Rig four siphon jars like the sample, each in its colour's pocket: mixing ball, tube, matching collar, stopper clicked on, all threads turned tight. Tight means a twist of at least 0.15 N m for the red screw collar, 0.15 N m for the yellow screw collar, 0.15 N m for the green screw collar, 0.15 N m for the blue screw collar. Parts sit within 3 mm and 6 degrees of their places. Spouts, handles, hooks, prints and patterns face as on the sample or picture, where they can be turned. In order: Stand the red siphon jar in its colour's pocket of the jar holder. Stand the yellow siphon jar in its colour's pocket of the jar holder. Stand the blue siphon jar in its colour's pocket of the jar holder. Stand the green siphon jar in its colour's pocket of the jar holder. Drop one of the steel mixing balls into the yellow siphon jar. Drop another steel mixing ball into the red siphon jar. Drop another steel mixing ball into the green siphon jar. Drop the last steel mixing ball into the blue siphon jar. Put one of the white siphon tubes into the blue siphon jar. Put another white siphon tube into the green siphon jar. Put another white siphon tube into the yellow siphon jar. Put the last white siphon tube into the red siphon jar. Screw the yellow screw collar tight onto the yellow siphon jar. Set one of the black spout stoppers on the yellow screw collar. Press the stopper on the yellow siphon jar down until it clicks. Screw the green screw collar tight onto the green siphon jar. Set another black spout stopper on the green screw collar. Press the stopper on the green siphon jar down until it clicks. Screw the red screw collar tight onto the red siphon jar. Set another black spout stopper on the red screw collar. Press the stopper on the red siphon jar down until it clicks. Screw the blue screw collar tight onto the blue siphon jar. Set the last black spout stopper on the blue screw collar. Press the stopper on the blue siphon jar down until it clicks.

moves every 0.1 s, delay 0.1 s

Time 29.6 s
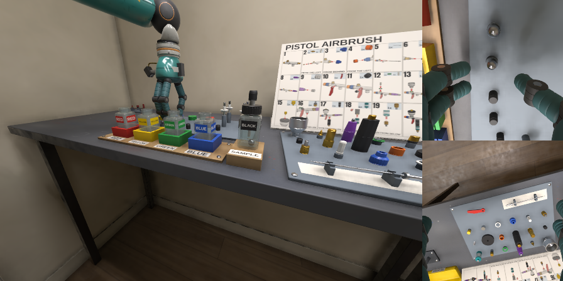C520 R564467265499600501418499557126t500425646i512574647m488574647e617424214 L476520360500600500538500592045t500532645i512469647m488469647e411447327 E534520

L500505500t500495500i500505500m500505500
L500508499t500495500i500505500m500505500
L500509499t500495500i500505500m500505500
L500509500t500495500i500505500m500505500
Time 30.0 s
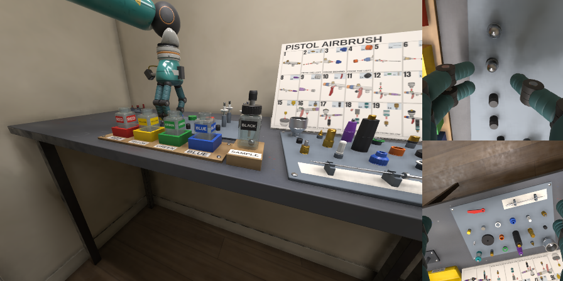C520 R564467265499600501418499557126t500425646i512574647m488574647e617424214 L476523360500600500538500592036t500527645i512474647m488474647e411447327 E534520

L499508500t500495500i500505500m500505500
L499506500t500495500i500505500m500505500
L500504500t500495500i500505500m500505500
L500503500t500495500i500505500m500505500
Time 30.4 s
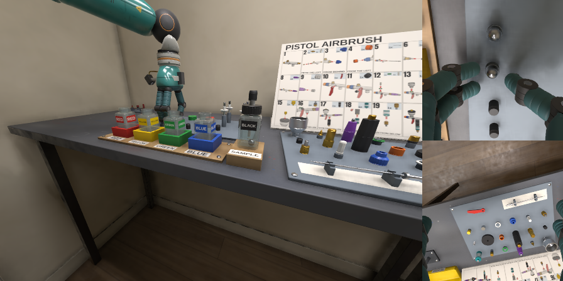C520 R564467265499600501418499557126t500425646i512574647m488574647e617424215 L476526360500600500538500592024t500521645i512480647m488480647e411448327 E534520

Lt500495500i500505500m500505500
Lt500495500i500505500m500505500
Lt500495500i500505500m500505500
Lt500495500i500505500m500505500
